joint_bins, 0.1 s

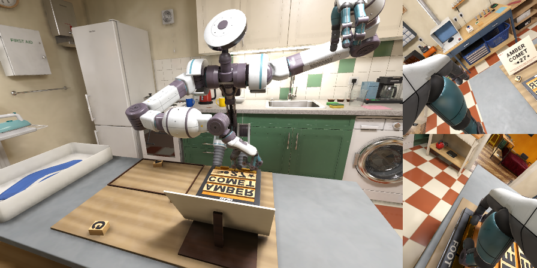R joints 94 26 -87 112 72 -54 -5, 522 166 853, -1 0 -100, 0 100 0, 19, tips 25 31 134, 26 85 136, 8 56 78. L joints 42 105 18 117 101 -80 32, 534 450 1347, 0 0 -100, -100 0 0, 119, tips 21 14 152, 30 -130 154, 6 -130 154. Torso joints 449. Base. Camera 1287 231 1288, -90 -31 -32, -31 95 -5

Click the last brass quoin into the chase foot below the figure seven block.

127 128 128 127 127 129 127 8 128 128 128 128 128 128 128 128 128 128 128 128 128 128 128 128 255 128 128 128 128 128 128 128 128 128 128 128 128 128
